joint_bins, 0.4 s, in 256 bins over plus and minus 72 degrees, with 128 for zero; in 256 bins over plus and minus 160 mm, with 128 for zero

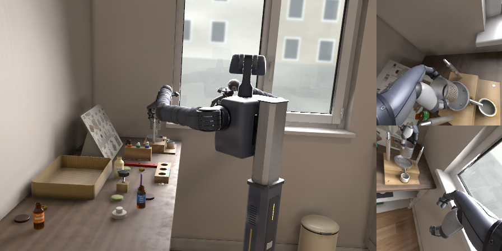R joints 78 72 -56 127 71 -88 51, 470 -291 241, 0 0 -100, 100 0 0, 57, tips 15 11 124, 24 83 125, 6 83 125, -10 40 66, -21 39 59. L joints 84 -1 -65 49 42 -78 45, 729 -17 187, 0 0 -100, -100 0 0, 56, tips 15 -12 125, 24 -83 126, 7 -84 125, -10 -43 56, -22 -42 51. Torso joints 701. Base. Camera -1038 1459 682, 69 -69 -22, -70 -72 6

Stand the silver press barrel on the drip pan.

128 128 128 128 128 128 128 152 128 128 128 128 128 128 128 128 128 128 128 128 128 128 128 123 128 127 129 125 132 130 110 128 128 128 128 128 128 128 128 128 128 128 128 128 128 128 128 128 128 128
